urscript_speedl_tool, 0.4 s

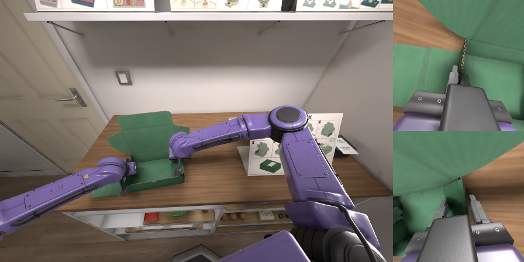R -91 552 393, -18 91 37, 98 12 18, 53. L -316 580 347, -10 84 53, 98 0 18, 7. Base. Head -18 43. Camera 609, 0 68 73, 100 0 0

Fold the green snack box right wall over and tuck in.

speedl(in_tool([-0.020, 0.029, 0.022, -0.50, 0.24, -0.25]), a=5) # right
rq_move(156) # right
speedl(in_tool([0.000, 0.000, 0.000, 0.00, 0.00, 0.00]), a=5) # left
rq_move(255) # left
set_base([0.000, 0.000, 0.000])
set_head([0.00, 0.00])
